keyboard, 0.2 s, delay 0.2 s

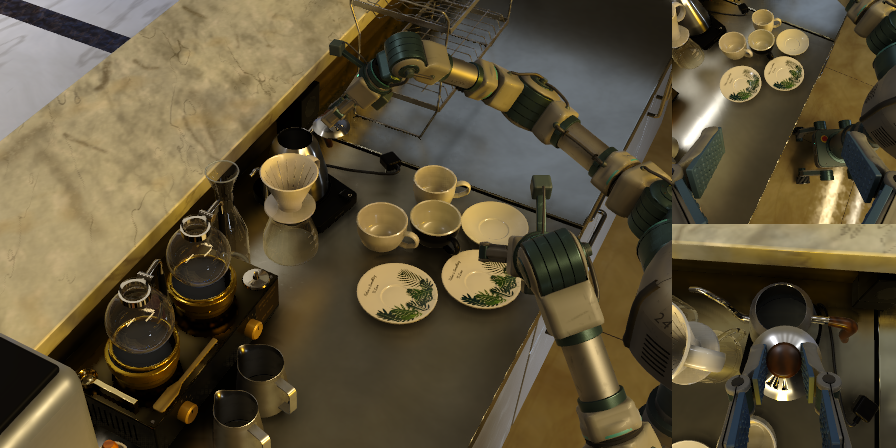R 15 1165 1514, -58 78 21, 36 1 93, 28. L 280 969 945, 5 68 73, 100 1 -8, 96. Base. Camera 2286, 1 70 72, 100 -2 0

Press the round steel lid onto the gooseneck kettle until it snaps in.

R> a28 f10 w9 x28
